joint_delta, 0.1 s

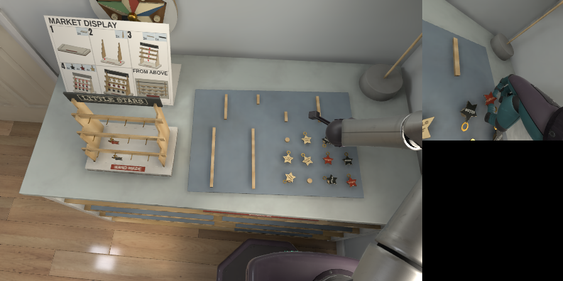R joints 30 75 26 93 56 -47 -57, 557 -161 25, -11 -15 -98, 77 -64 1, 8, tips 17 30 106, 18 62 107, 7 44 68, -9 40 60, -21 40 54. Torso joints 897. Base. Camera 122 230 988, 38 7 -92, 9 -100 -4

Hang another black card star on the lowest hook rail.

R515458523559455530512497t500501499i500498500m500500499r499501499l501500500 B500500500
